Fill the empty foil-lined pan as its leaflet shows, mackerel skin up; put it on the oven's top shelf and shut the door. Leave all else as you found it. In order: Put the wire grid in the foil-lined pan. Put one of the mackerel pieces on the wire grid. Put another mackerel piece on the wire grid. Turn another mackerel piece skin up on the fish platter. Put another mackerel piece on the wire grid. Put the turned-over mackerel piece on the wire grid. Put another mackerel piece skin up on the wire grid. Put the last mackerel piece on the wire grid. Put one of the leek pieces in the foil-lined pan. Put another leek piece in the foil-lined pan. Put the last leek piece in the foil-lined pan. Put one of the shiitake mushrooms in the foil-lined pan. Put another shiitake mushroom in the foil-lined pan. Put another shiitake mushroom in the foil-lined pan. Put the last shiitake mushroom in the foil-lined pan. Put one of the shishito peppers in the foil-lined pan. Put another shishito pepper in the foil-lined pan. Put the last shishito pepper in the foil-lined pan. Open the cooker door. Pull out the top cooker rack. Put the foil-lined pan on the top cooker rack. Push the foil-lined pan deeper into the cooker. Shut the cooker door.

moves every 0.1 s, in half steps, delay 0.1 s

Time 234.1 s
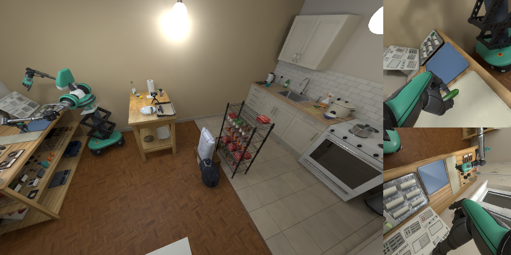C539 R000681645428569509532544416072t515488623i515605624m506543574r490540566l479540559e022686723 L028764532492599493531496405004t515466624i516438626m507456566r490459558l478459553e109720548

L445500605
L445500605
L445500605m500499499r500498499e471508502
L446500606
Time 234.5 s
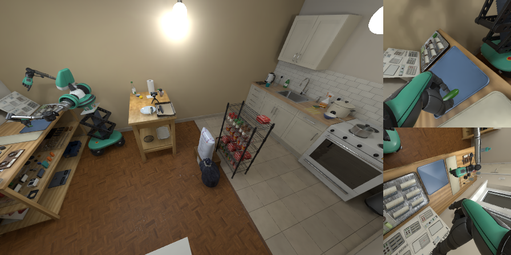C539 R000681645428569509532544416072t515488623i515605624m506543574r490540566l479540559e022686723 L018764551492599493531495405004t515466624i516438626m507456564r490459556l478459551e107722548

L449498607
L452500608
L452498608
L454498608503500501500
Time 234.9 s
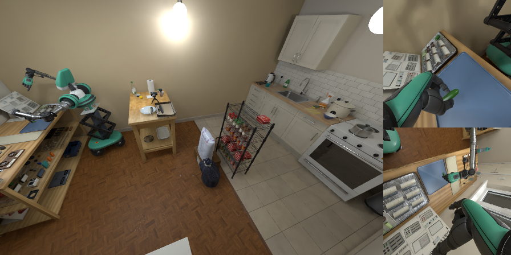C539 R000681645428569509532544416072t515488623i515605624m506543574r490540566l479540559e022686723 L007764575492599493531495405005t515466624i516438626m507455563r490457556l478459551e098725549

L457498609e444514516
L460500610e445512518
L464498612501500502500e441512522
L466500613503500501500e440514525
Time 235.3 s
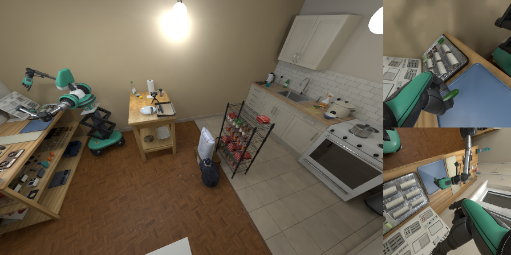C539 R000681645428569509532544416072t515488623i515605624m506543574r490540566l479540559e022686723 L000764594492599493531496405005t515466624i516438626m507455563r490457556l478459551e087728552

L466498613504500502500
L469500613506500501500
L472498614507500503500
L476500614505500504500
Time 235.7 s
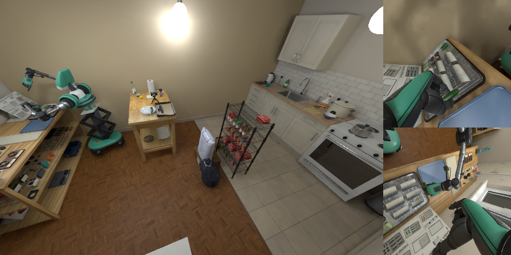C539 R000681645428569508532544416072t515488623i515605624m506543574r490540566l479540559e022686723 L000764617492600495531498405005t515466624i516438626m507455563r490457556l478459551e074731558

L478500613505500504500e444506542
L479498614e444502546
L479498614506500501500e446504553
L483500617507500503500t502490497e446506557
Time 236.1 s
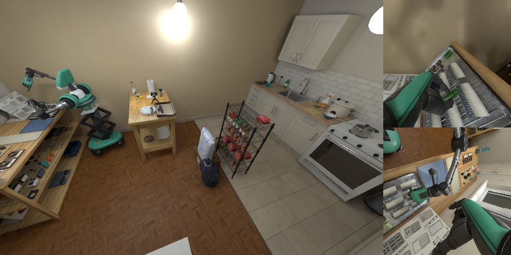C539 R000681645428569509532544416072t515488623i515605624m506543574r490540566l479540559e022686723 L000764644490599498531502405005t515466624i516438626m507455563r490457556l478459551e062733567

L485500615507500503500e450504559
L485500615505500504500
L484498614505500504500
L485500615506500501500
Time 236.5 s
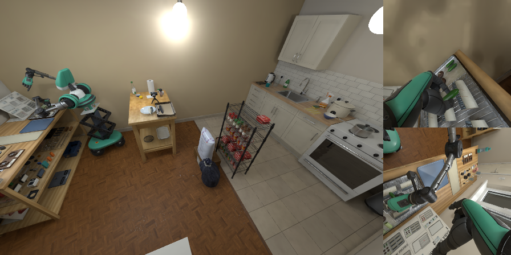C539 R000681645428569509532544416072t515488623i515605624m506543574r490540566l479540559e022686723 L000764667489599502531506405005t516466624i516438626m507455563r490457556l478459551e051733580

L485500615506500501500
L484504611505500504500e464496579
L488524583
L492544552
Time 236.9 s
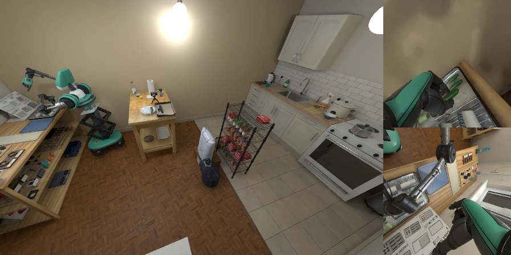C539 R000681645428569509532544416072t515488623i515605624m506543574r490540566l479540559e022686723 L000765690488599505531509405005t516466624i516438626m507455563r490457556l478459551e042733596

L497536521503500501500
hold
L499500498
hold
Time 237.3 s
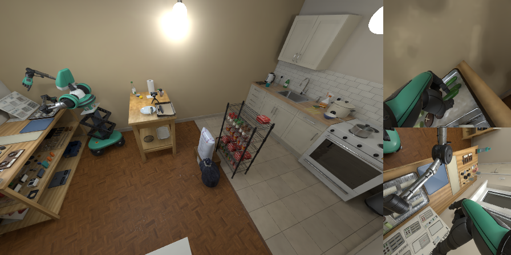C539 R000681645428569508532544416072t515488623i515605624m506543574r490540566l479540559e022686723 L000771695488599506531510405005t516466624i516438626m507455563r490457556l478459551e041736602

hold
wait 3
L502502499
L502518499
L502536499501500502500
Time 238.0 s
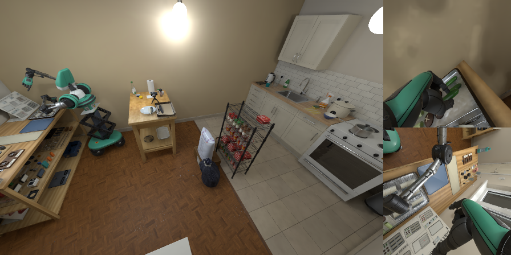C539 R000681645428569508532544416072t515488623i515605624m506543574r490540566l479540559e022686723 L000771695487599507531510405005t516466624i516438626m507455563r490457556l478459551e041736602

L500540500
L500532500
L501526502
L501524502498500501500t501493498i501508498
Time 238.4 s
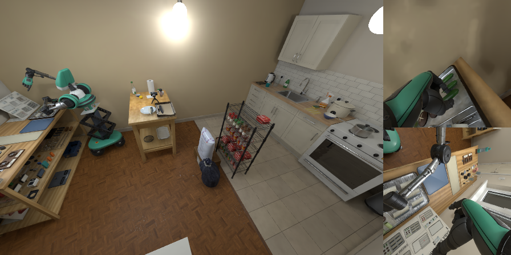C539 R000681645428569508532544416072t515488623i515605624m506543574r490540566l479540559e022686723 L000778695487599507531511406005t516466624i516438626m507455563r490457556l478459551e042740601

L501516502t500498499i500503499
Lt500501500i500499500
L502502499t500501500i500499500
Lt500502500i500499500
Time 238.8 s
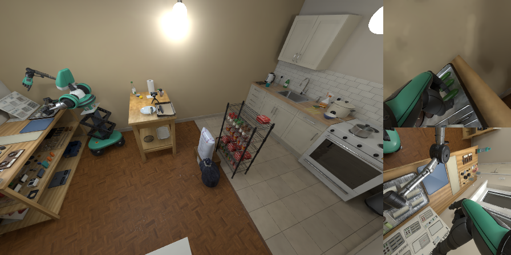C539 R000681645428569508532544416072t515488623i515605624m506543574r490540566l479540559e022686723 L000781695486599506531510405006t516467624i516436626m507455563r490457556l478459551e042741602

Lt500503500i500498500
Lt500505500i500497499
Lt500506501
Lt501506501i500499500
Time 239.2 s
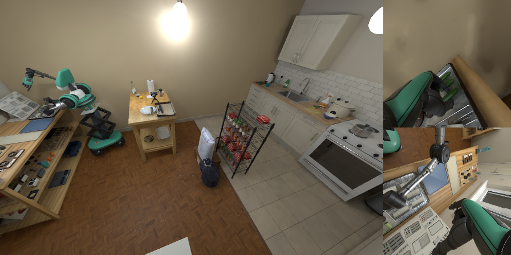C539 R000681645428569508532544416072t515488623i515605624m506543574r490540566l479540559e022686723 L000781695486599506531510405008t516468623i516434626m507455563r490457556l478459551e043741602

Lt501506501
L500496500t501506501
L500470500
L498440497e491468494
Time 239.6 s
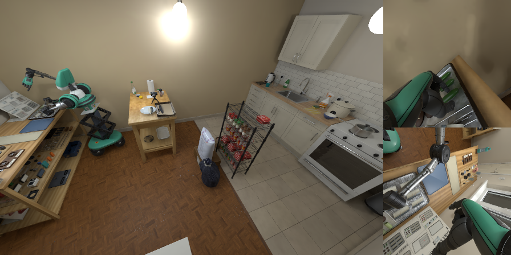C539 R000681645428569508532544416072t515488623i515605624m506543574r490540566l479540559e022686723 L000780695487599506531510405014t516473624i516433626m507455563r490457556l478459551e042741602

L495414480t499500500m500501504r500502504l500501501
L490410457t499499500i500501500m500501507l501502505
L480428426m500501507r500502507
L472456402m500500503l500501503
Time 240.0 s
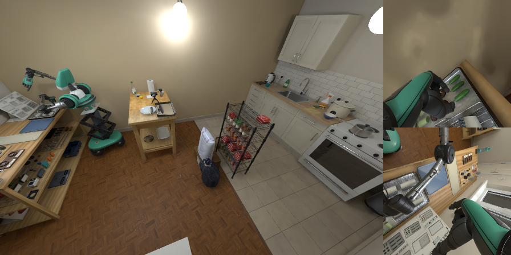C539 R000681645428569508532544416072t515488623i515605624m506543574r490540566l479540559e022686723 L000764689486599506531510405014t516474625i516433626m507457568r490459560l479460554e041734599

L473474388i499500500m500500502r500500504l500500502
L478478389500498500500m500500502r500500502l500500502e526492444
L487480400500494504500r500500502e531492441
L495482416500488512500m500500502l500500502
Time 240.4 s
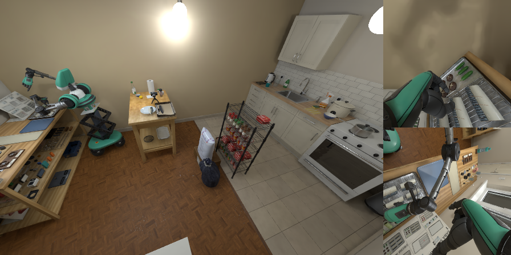C539 R000681645428569508532544416072t515488623i515605624m506543574r490540566l479540559e022686723 L000759667486599507532511406014t516474625i515433626m507457571r490460564l479461557e045732588

L502488435498482520500m499500502
L505492447499476524500
L508492453499474529500m500499502
L508492453499474529500
